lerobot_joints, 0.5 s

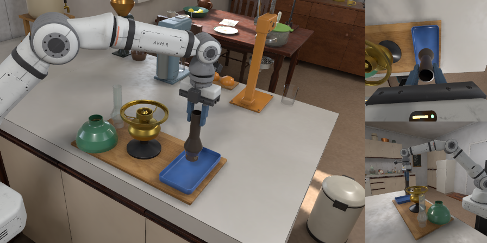R joints 40 40 63 0 78 -40, 558 -421 211, -1 0 -100, 0 -100 0, 33. Torso joints 521. Base. Camera -213 -781 734, 75 39 -53, 51 -86 8
{"j1.pos": 40.2, "j2.pos": 39.6, "j3.pos": 62.6, "j4.pos": -0.2, "j5.pos": 78.2, "j6.pos": -40.3, "grip.pos": 30, "t1.pos": 521.2, "forward.pos": 0.0, "left.pos": 0.0, "turn_left.pos": 0.0}

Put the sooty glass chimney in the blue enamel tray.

{"j1.pos": 40.2, "j2.pos": 39.9, "j3.pos": 65.0, "j4.pos": -0.2, "j5.pos": 75.4, "j6.pos": -40.3, "grip.pos": 22, "t1.pos": 521.3, "forward.pos": 0.0, "left.pos": 0.0, "turn_left.pos": 0.0}
